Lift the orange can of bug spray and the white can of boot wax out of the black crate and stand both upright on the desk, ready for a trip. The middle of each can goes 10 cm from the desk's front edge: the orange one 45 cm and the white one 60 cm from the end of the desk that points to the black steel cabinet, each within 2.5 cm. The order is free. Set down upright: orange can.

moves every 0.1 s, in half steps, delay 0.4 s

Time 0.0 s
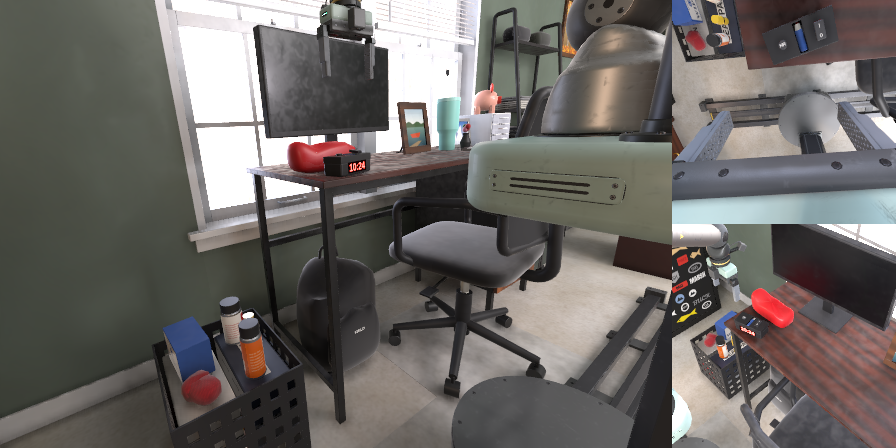C517 R509472440500600500582500558110e576376393

hold
B500505500
B500517500
B500532500
B500545500
B500553501
B500554501
B500550500
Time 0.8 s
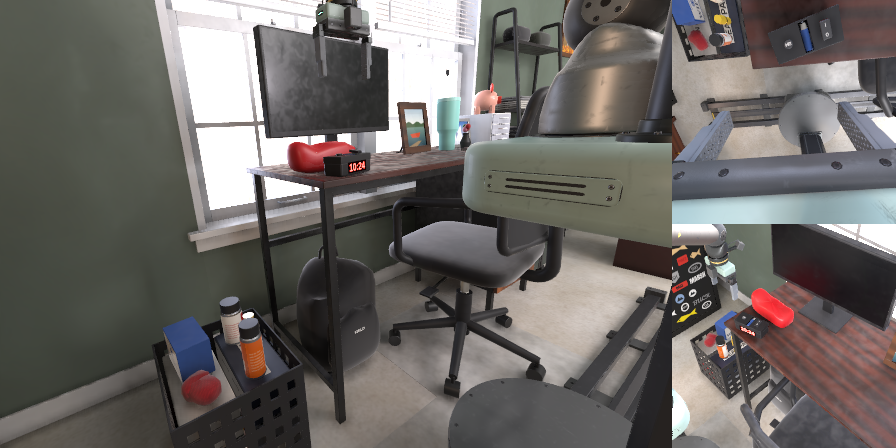C517 R503472436500600500582500558110e571376389

B500541500
B500528500
B500512500
hold
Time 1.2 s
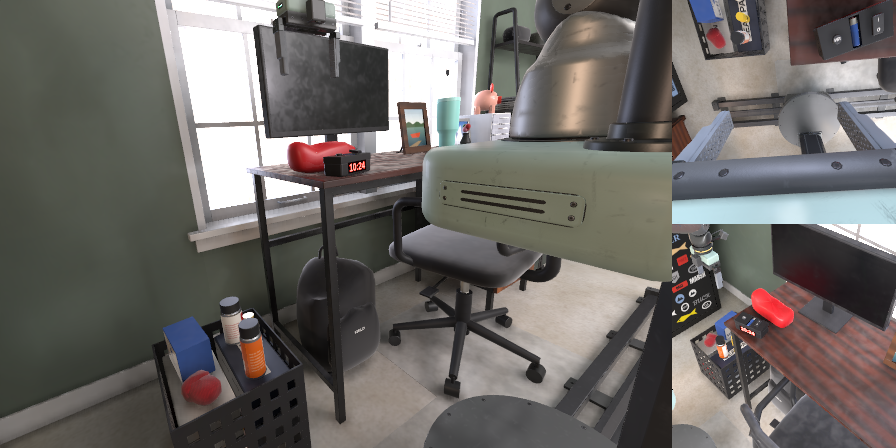C517 R484472423500600500582500558110e552376376

hold
R494516500500496500500 B500501500
R487536500500494500500
R478560496500490500500
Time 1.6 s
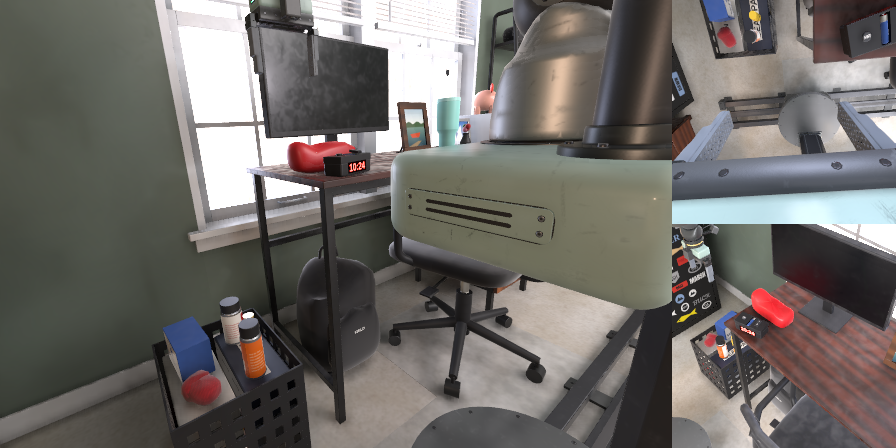C517 R478472419500600500582500558110e546376371

R470576493502486501500
R463590491503482503500
R459598491505482504500
R456602492506482507500
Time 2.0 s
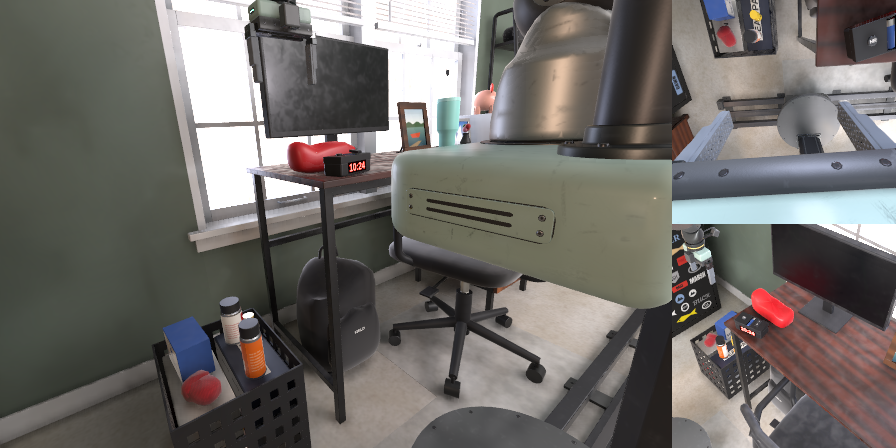C517 R475480418500600500579500561110e542378375

R456602492506482507500
R459600491506484507500
R459600491507484509500
R459602491507484509500
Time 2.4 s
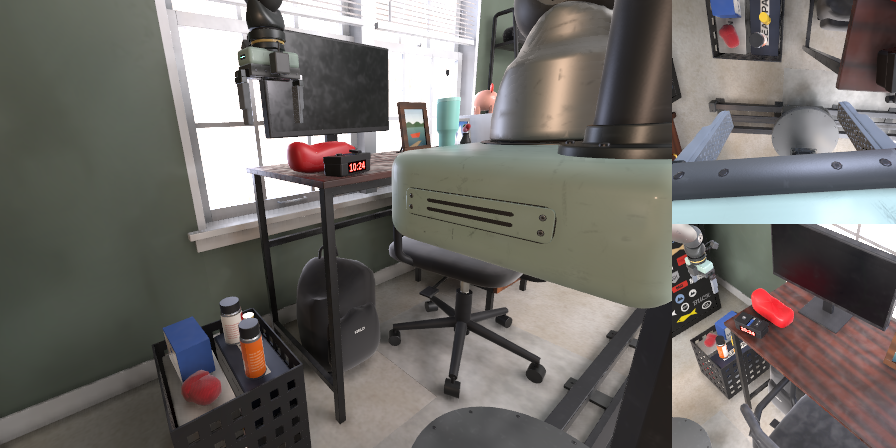C517 R466501416497600503570500571110e531385383

R460602492505486508500
R460602494504486508500
R462602494504486508500
R465604491504488506500
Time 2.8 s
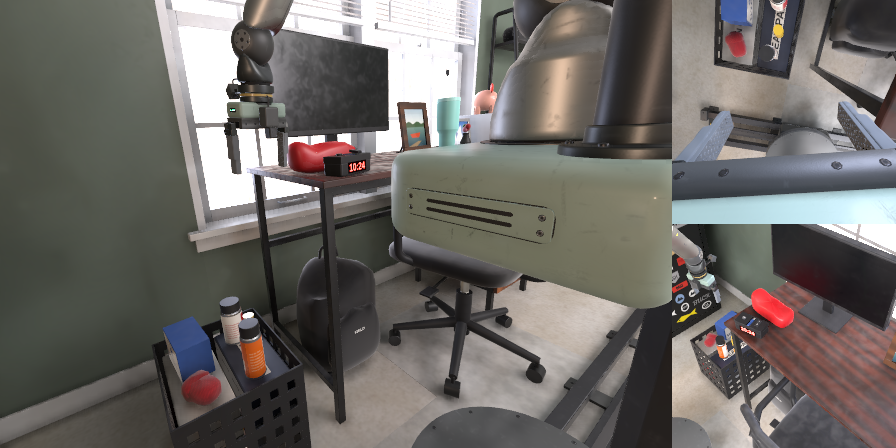C517 R457523414492599507560500580110e517396389

R467604492503488503500
R472600494501490503500
R480596497502492501500
R486584497502494501500
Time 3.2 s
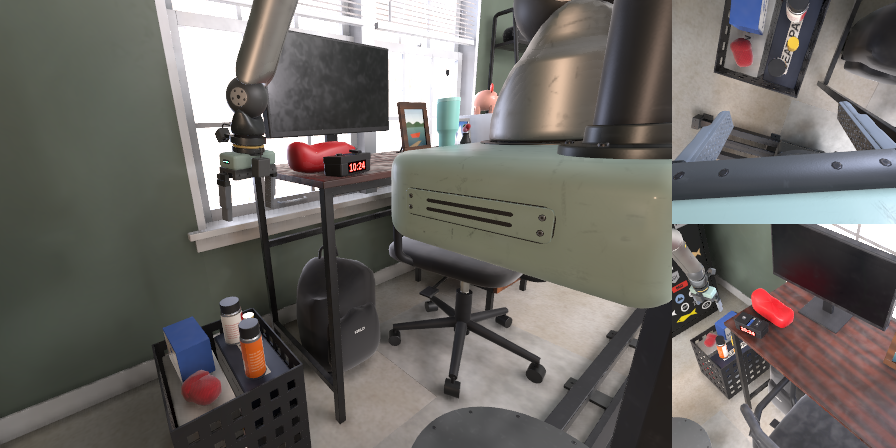C517 R449546413486599508552500586110e502411392

R492568497
R498550499500498500500
R498534499
R499516502
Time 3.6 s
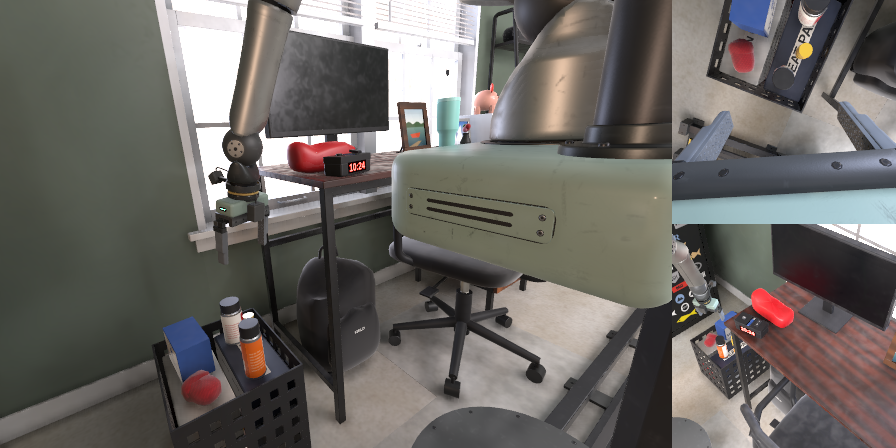C517 R444567412485599508546499589110e492429393

R500504500
hold
hold
hold
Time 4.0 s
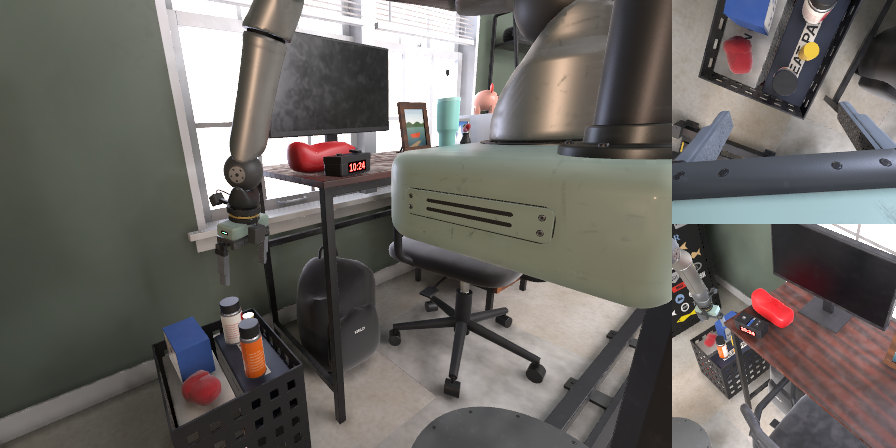C517 R443575412485599508545499589110e489435394

R500508500e504508506
R500522500e504522506
R502538501e501538503
R500548500e498548499
R500554500e496552499
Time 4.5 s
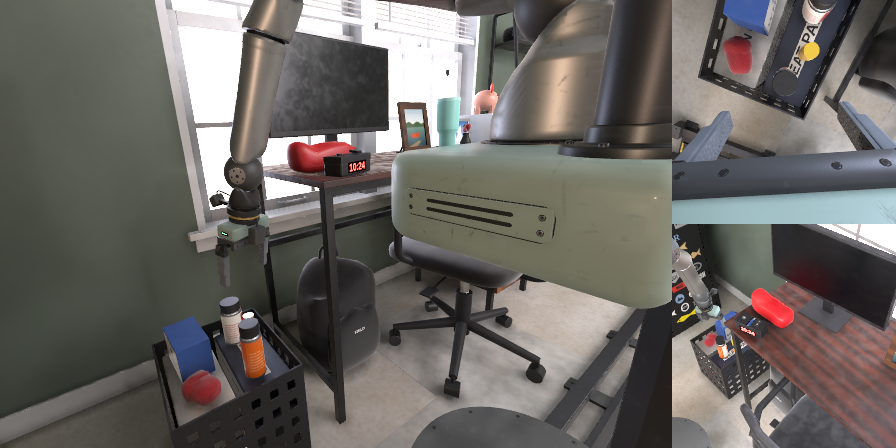C517 R443576411485598508545499589110e489436394

R500550500e498548499
R500544500e500544500
R500542500e500542500
R500540500e500540500
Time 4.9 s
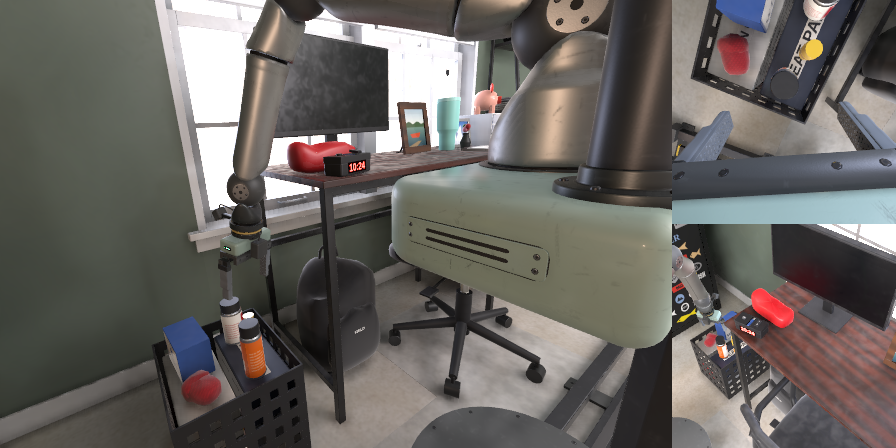C517 R444586411485599508545499589110e489446394

R500538500e500538500
R497530501e502532501
R500518500e504520500
R500506500e504506500
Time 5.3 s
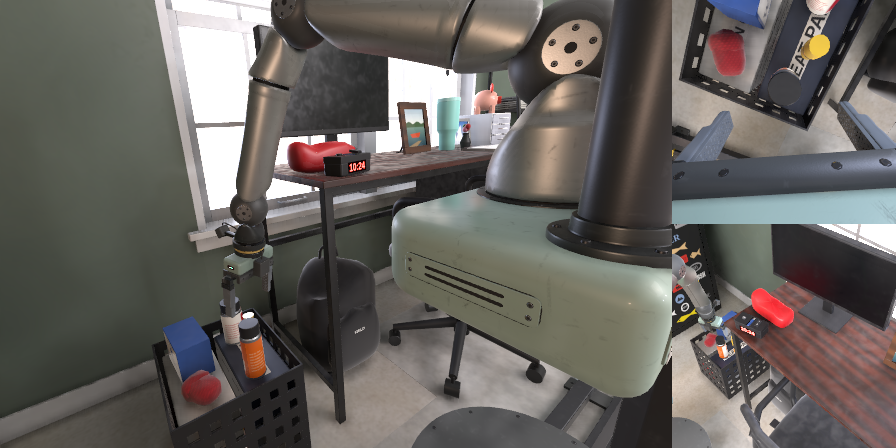C517 R444596411485599508545499589110e489456394

Re502500501
R500500500
hold
hold
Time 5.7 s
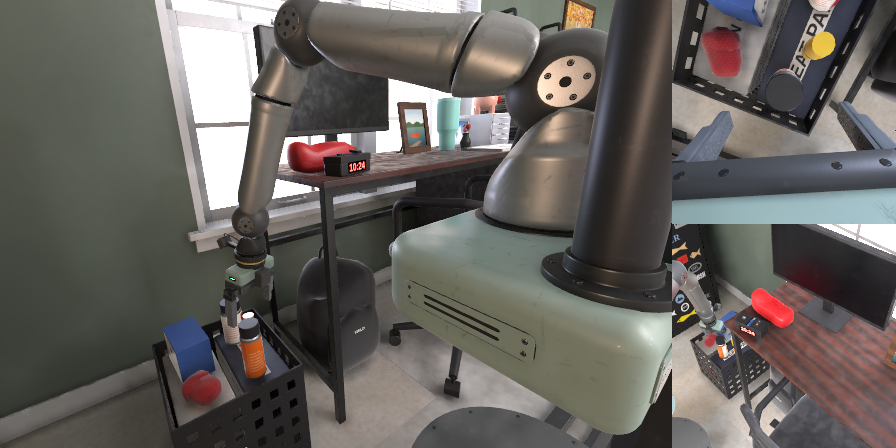C517 R444600412485598508545499589110e489461394

R500510500
R497524501
R497544503
R493560506
R493566506
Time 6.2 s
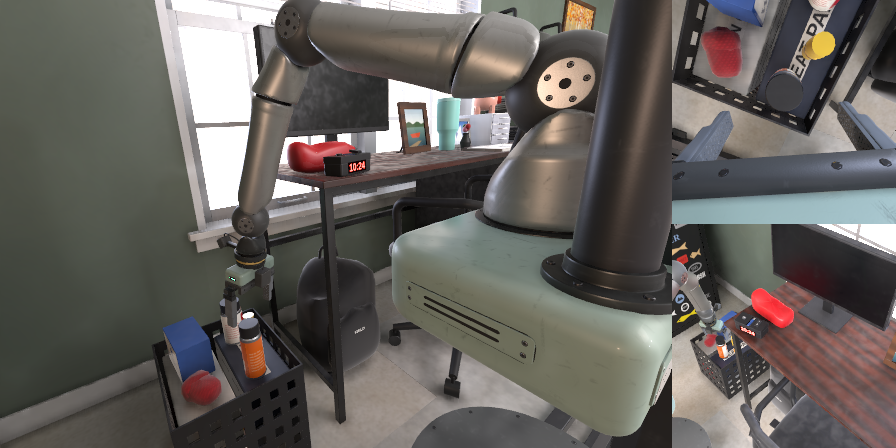C517 R444600412485599508545499589110e489461395

R495564507499502502500
R496554505
R497544503
R497534501
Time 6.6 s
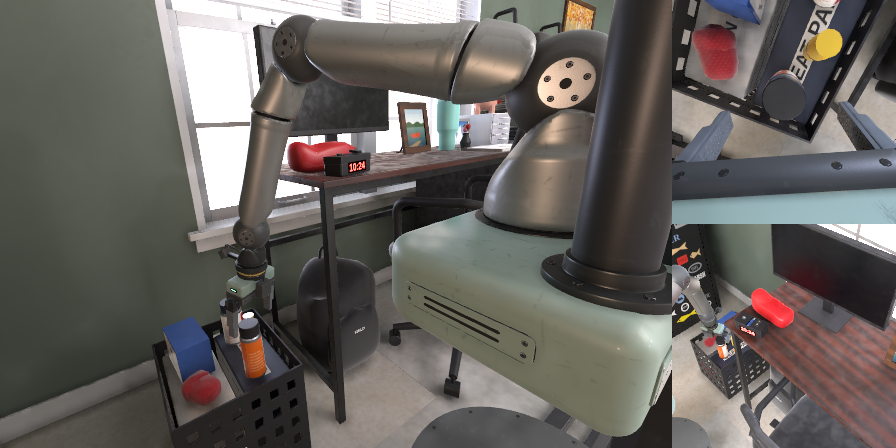C517 R443611412485599508545499589110e486472396

R499526504
R499518502
hold
hold
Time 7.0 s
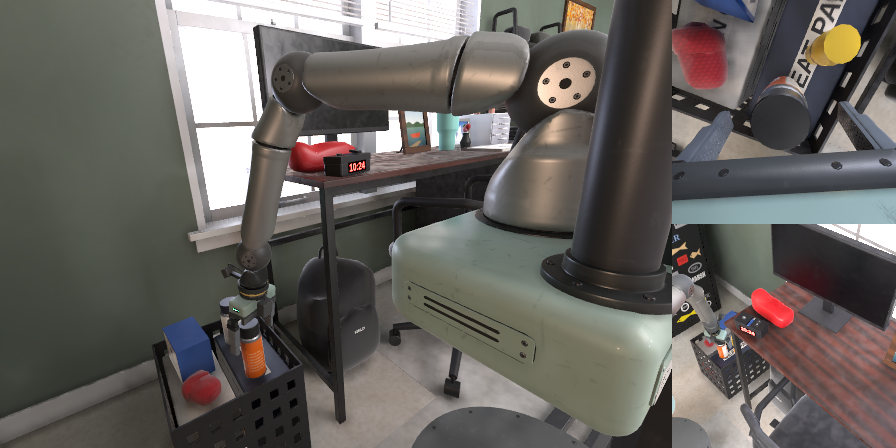C517 R442622413485598508546500589110e485482396

R500500500500500500460
R500500500500500500460
R500500500500500500460
R500500500500500500460
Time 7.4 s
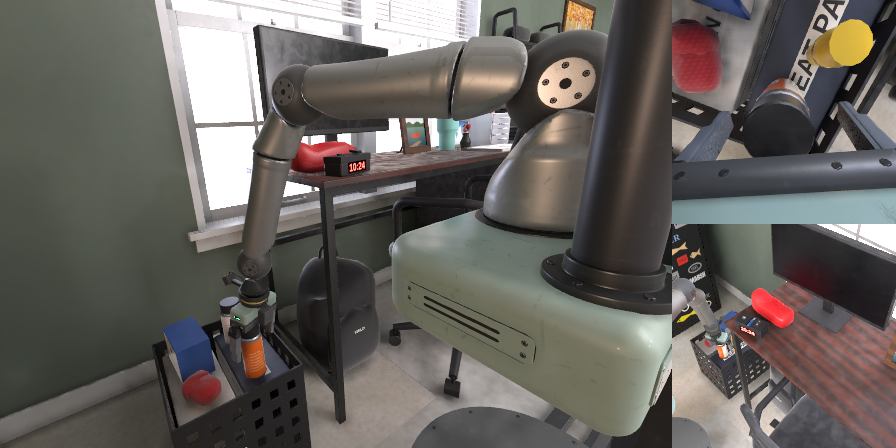C517 R442625414484598508546500589110e485484397

R500500500500500500460
R500500500500500500490
R500500500500500500490
R500500500500500500490
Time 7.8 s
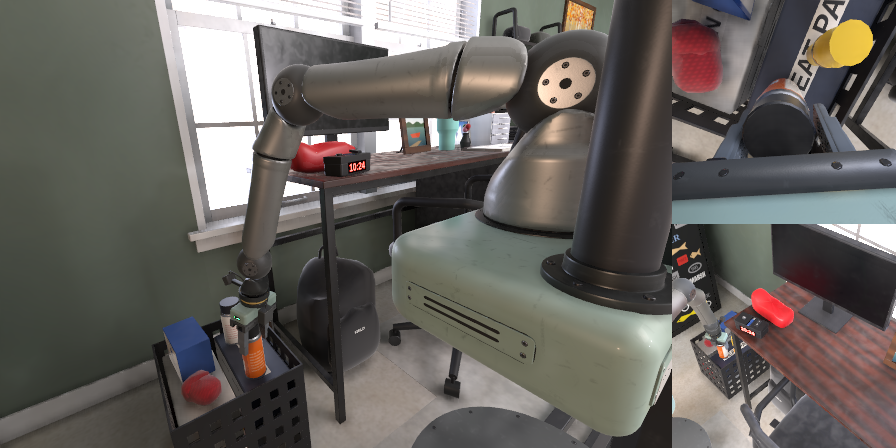C517 R442625414484598508546500589051e485484397

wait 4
R500482500
R500462500
R497438501
R500418500
R504402501
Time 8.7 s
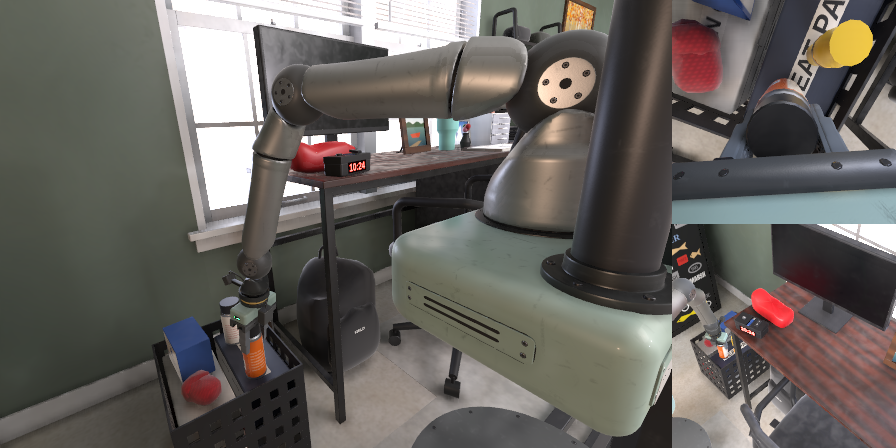C517 R442624414484598508546500589051e485483397

R507396505501502498500
R510392508501504498500
R512392509500504500500
R515394512500504500500
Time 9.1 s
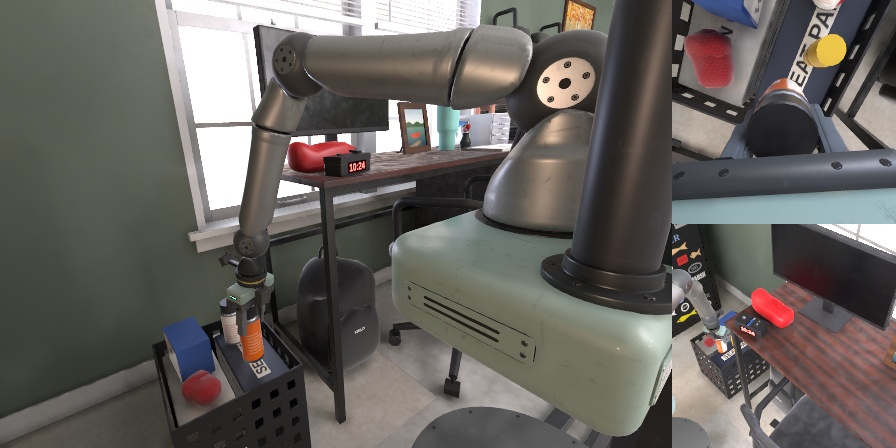C517 R442607414484598508546500589051e488467396

R519396513500504500500
R520396514498506499500
R520396514498506499500
R520396514500506500500
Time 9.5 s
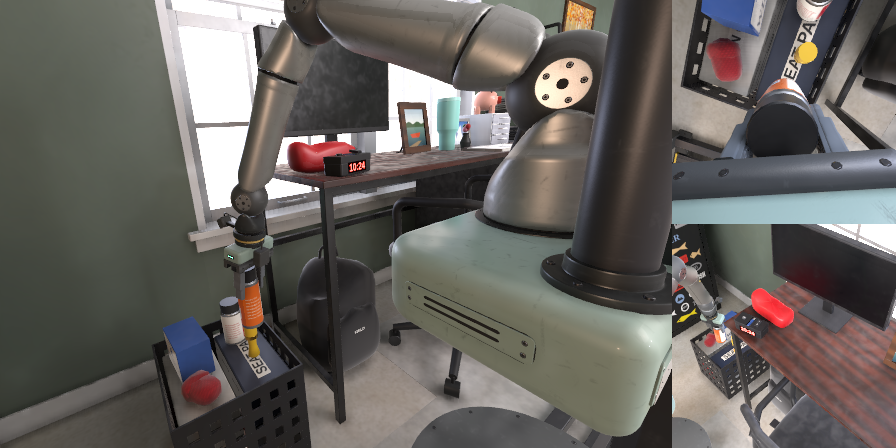C517 R444584416485598509549499587051e496447395

R522394516500506500500
R522396516500506500500
R522396516500506500500
R522396515500506500500
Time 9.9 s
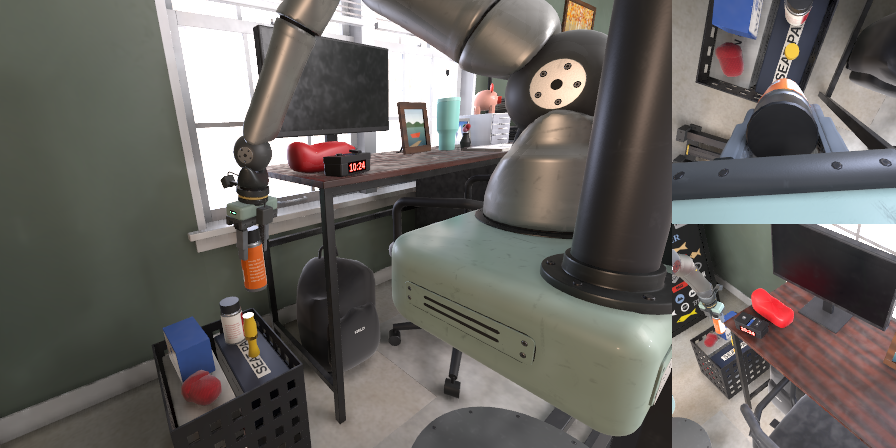C517 R449561419485598509552500585051e509431394

R524396517500506500500
R525398520500506500500
R527398520500506500500
R528398521500508500500
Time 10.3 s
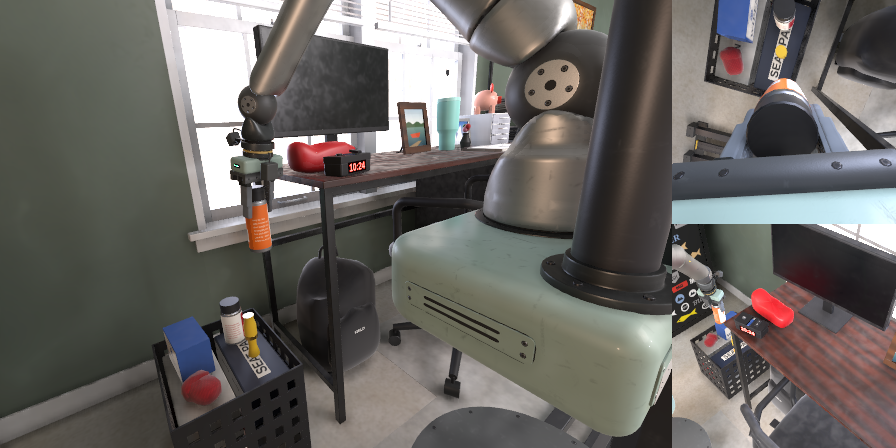C517 R454538422485598510556500583051e523418390

R532400523500508500500
R533402525500510500500
R536402528500510500500
R542406530501510498500
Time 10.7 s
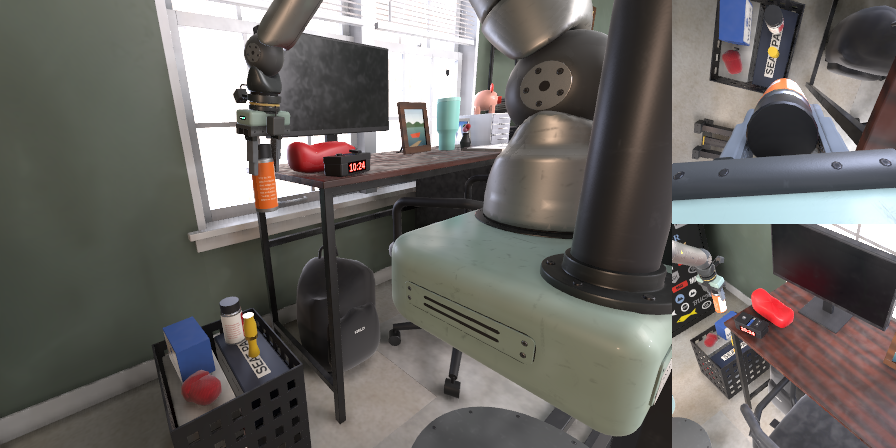C517 R460515426486598511561500580051e535408383

R545410534500512500500
R551416540500514500500
R559424547500518500500
R566434552500518500500
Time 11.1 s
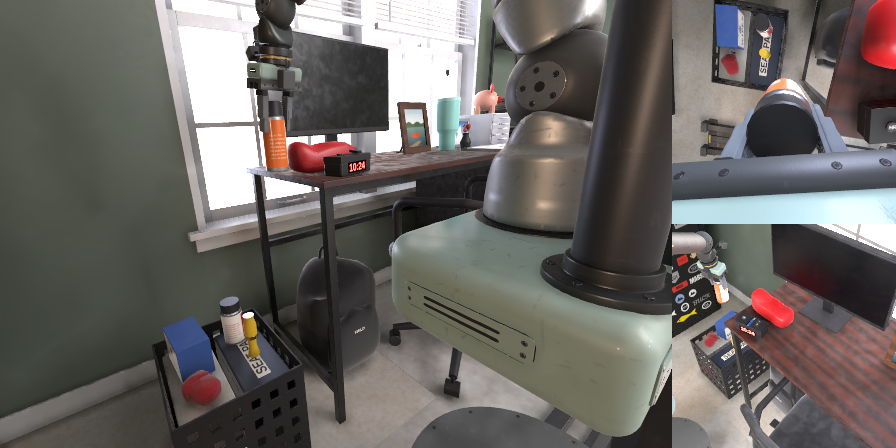C517 R468494432487598512566500575051e545403376

R571444556500520500500
R575454562500522500500
R578464565500522500500
R582472566501522498500
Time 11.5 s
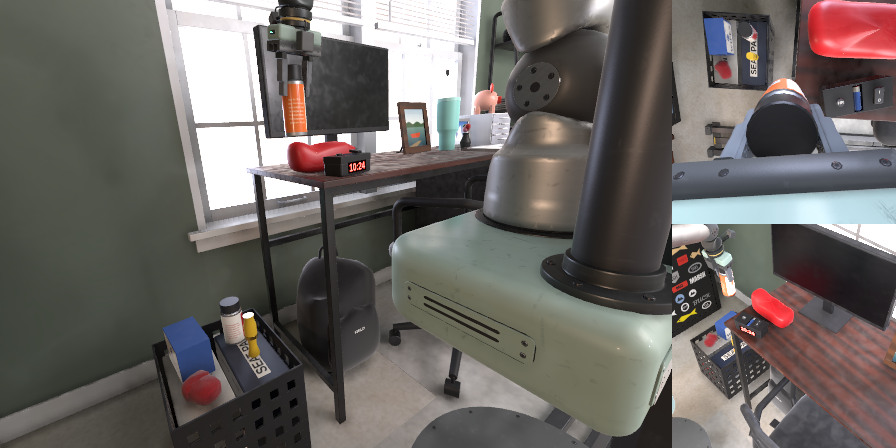C517 R481477442488598513575500566051e551400372

R581478568501524498500
R581484570500522500500
R583488569500522500500
R583494569502522501500
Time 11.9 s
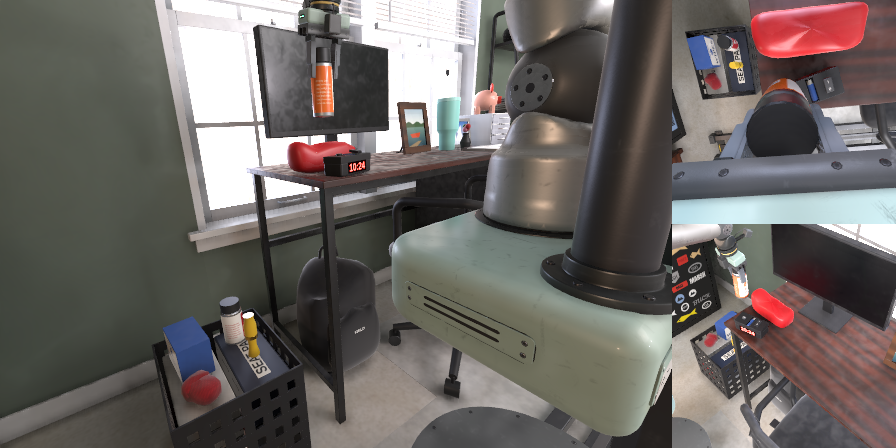C517 R498468456491599515585500553051e554400373

R581500568502522501500
R581506568500520500500
R583512569501520498500e516518549
R583518571501520498500
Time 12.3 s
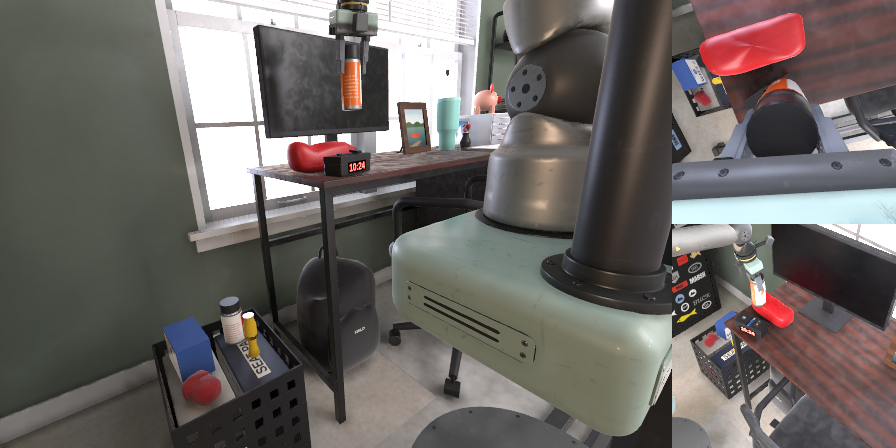C517 R517466472493598516593500537051e556402379

R581520568500518500500
R580522568500518500500
R580526566502518501500
R578532565502516501500
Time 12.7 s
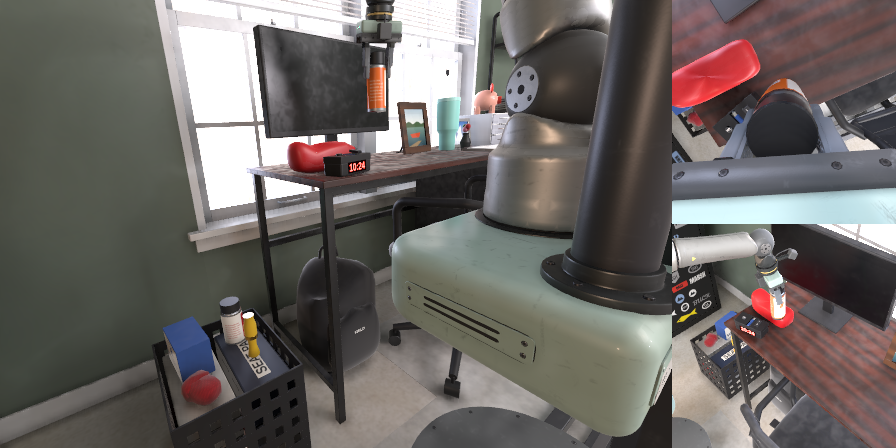C517 R535468487496599517597500523051e559406389

R576534564500514500500
R571542562500514500500
R564546553503512499500
R549546539503508499500
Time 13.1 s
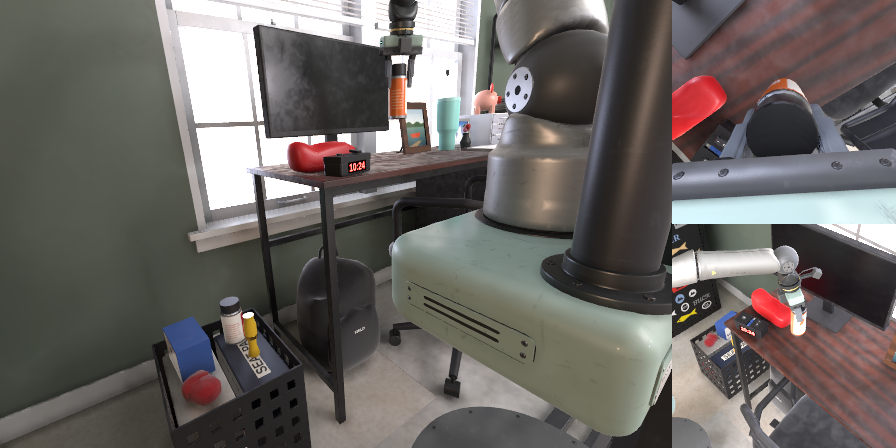C517 R552474501498598517600500510051e563412401

R534546530500506500500
R519540518500504500500
R508528507
R500512500
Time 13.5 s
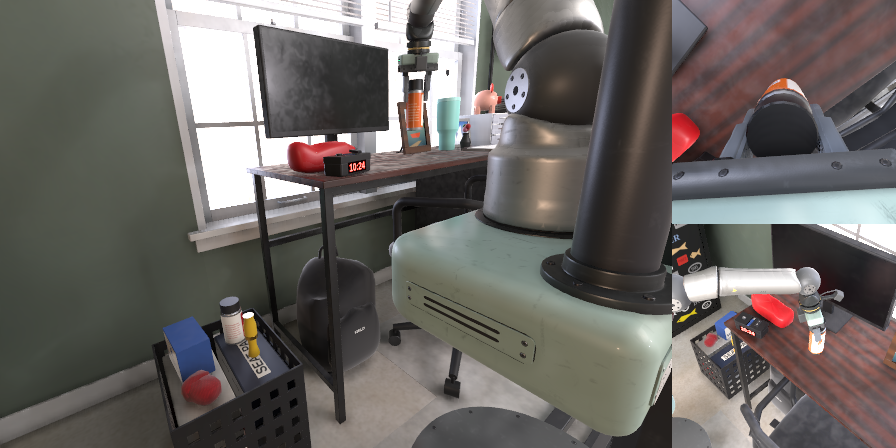C517 R566484513500598517600500501051e567421412

R500504500
hold
hold
R499514497500500500504
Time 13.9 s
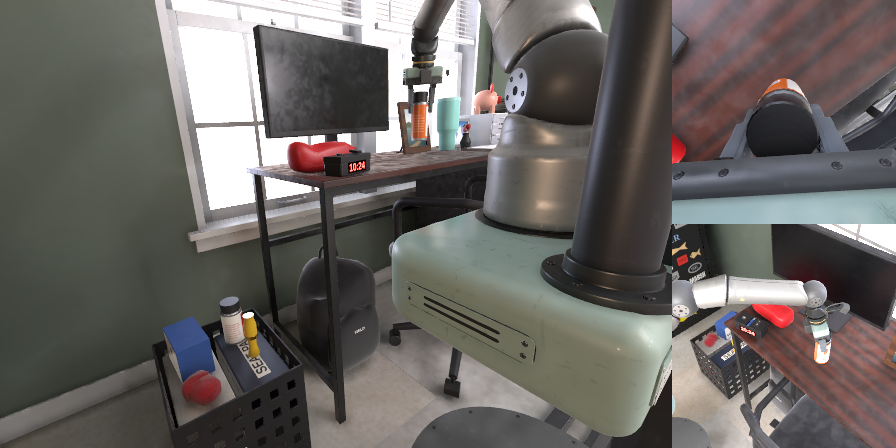C517 R569491516500598517600500499051e568423415

R499528497
R498542499
R499550497
R499548497
R501540498
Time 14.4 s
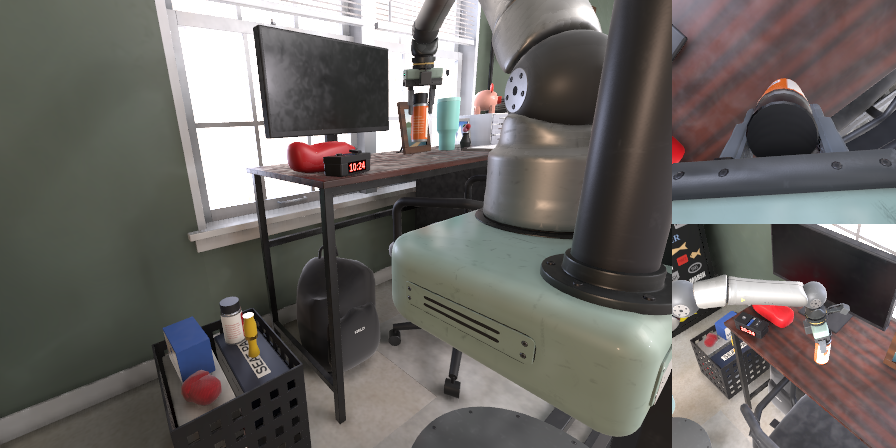C517 R569493515500598517600500499051e568424415

R500530500
R500522500
R500516500
R501518498
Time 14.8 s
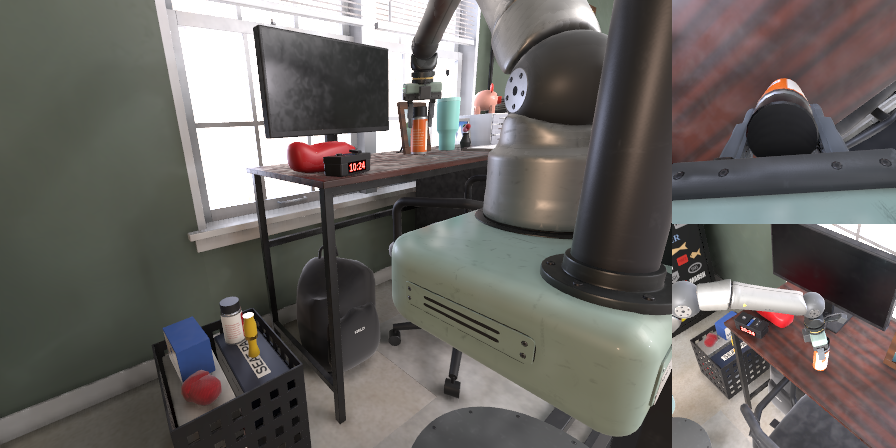C517 R568503515500598517600500499051e567425417

R501520498
hold
hold
R501520498496502499540
